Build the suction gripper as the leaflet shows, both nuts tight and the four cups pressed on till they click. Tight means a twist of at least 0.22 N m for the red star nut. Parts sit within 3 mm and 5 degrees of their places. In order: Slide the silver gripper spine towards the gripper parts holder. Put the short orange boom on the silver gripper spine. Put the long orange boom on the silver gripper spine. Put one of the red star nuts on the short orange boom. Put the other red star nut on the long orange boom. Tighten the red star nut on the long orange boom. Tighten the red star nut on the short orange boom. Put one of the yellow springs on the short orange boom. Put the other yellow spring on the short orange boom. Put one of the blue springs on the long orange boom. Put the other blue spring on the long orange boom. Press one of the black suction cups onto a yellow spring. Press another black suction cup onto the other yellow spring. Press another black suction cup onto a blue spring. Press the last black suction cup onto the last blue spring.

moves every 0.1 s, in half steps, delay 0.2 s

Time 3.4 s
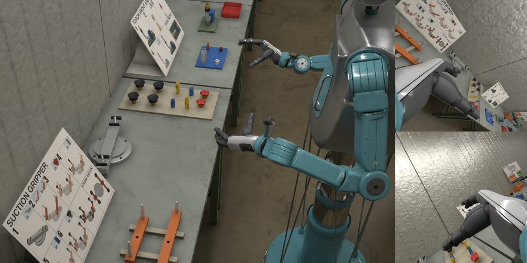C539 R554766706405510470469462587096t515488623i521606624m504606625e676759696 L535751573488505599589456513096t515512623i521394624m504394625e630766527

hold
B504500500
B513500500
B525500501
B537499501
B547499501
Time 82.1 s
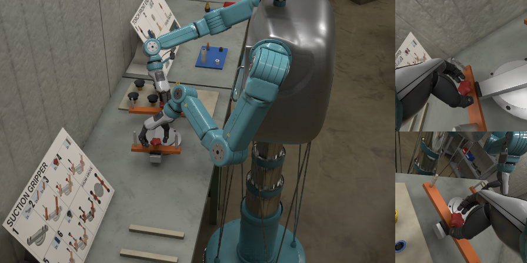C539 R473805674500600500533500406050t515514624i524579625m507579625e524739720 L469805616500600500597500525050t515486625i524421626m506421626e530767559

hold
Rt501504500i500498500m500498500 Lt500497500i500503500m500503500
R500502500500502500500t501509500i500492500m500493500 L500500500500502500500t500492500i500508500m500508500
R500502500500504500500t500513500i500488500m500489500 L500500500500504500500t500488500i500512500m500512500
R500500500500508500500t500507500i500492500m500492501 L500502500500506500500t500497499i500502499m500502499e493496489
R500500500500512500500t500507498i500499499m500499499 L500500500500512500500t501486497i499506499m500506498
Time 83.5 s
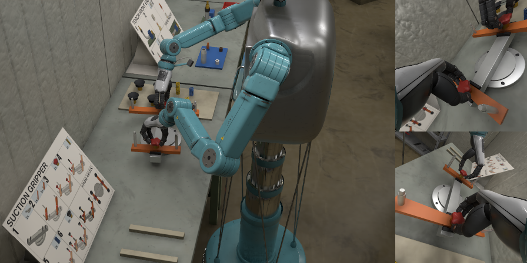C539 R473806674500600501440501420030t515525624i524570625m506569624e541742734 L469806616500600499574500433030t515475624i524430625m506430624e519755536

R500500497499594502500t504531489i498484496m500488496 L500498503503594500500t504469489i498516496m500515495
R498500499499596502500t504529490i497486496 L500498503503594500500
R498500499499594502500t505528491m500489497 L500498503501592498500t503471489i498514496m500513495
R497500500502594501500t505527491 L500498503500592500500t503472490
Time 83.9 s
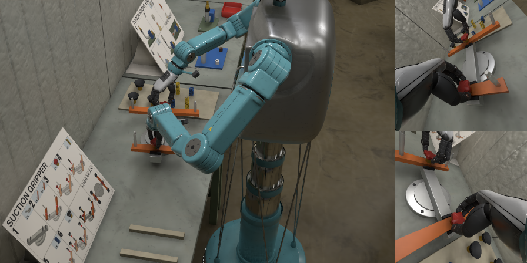C539 R473806674500600500405500467030t514524624i524570625m506569624e550751730 L469806616500600500523500403030t515475624i524431625m506430625e506742532

R497500500502596501500i498487496 L500498503500596500500t503474491i498513496m500512495
R497500500502598501500t504526492i498487497 L500498503501598498500m500512496
R497500500500594500500 L503498503501594498500i498512497m500511496
R499500502501566498500 L503498503500564500500
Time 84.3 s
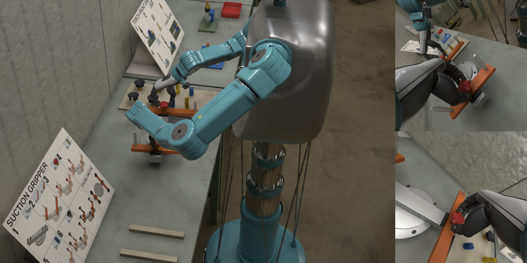C539 R473806674500600500406500535030t515524624i524570625m506569625e553763712 L469806616500600500456500410030t515475624i524431625m506430624e497739543

R500500500503528500500m500490496 L503498503500528500500
hold
hold
Rt503520495i499490498m500493498 Lt501477493i498511497m500510497
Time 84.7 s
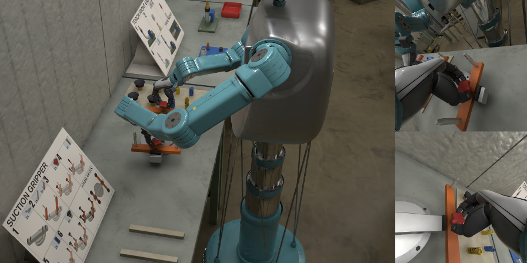C539 R473805674500600500420500561031t515524624i524571625m506569625e552765703 L469806616500600501432500427030t516475624i524430625m506430624e494738550

R499500502500498500500t501508498i499496499m500497499 L503498503498498499500t500490498i499505499m500504499
R499500502500496500500t500499500i500501500m500501500 L503498503498496499500t500501500i500499500m500499500
R500500500500494500500 L502498501500494500500t500501500
R500500500500488500500t500499500i500502500m500502500 L502500501500488500500t500501500i500498500m500498500
R500502500500476500500t500499500i500502500m500502500 L500500500500476500500t500501500i500497500m500497500
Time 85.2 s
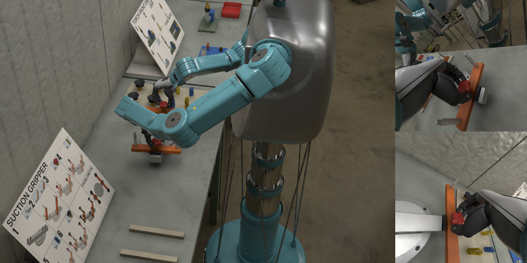C539 R472805674500600500419500558034t515522624i524572625m506570625e552765703 L469806617500600501434500425034t515478624i524429625m506429625e494738550

R500502500500444500500t500496500i500504500m500505500 L500500500500444500500t501503500i500495500m500495500
R500500500500412500500t500491500i500507500m500510500e509464594 L500502500500410500500t500508500i500492500m500493500
R500498500500400500500t500493500i500505500 L501500498500400500500i500495500
R502498501500404500500t500496500m500504500 L501500498500404500500t500504500e545516441
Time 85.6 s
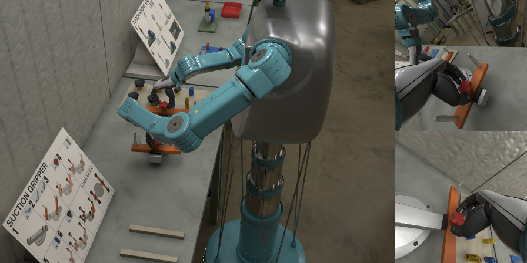C539 R472806674500600501403500523044t515518624i524576625m506576625e553761715 L469806617500600500467500405043t516482624i524424625m506424625e499740540

R500500500498406499500m500499500 L500500500501406498500
R500500500498406499500t500501500 L500500500503408500500
R500498500498408499500 L499500502502408501500
R500498500498410499500 L499500502500408500500
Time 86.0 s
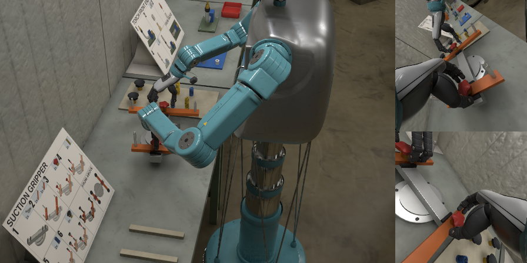C539 R473806674500600501407501463051t515514624i524579625m506580625e549750731 L469806617501600499528499404050t515486624i524421625m506421625e508744531

R499498502498412499500 L499500502500410500500
R497498503498410499500 L498500499499408502500
R499498502498406499500 L500500497499404502500
R498498499497402500500 L500502497499400502500
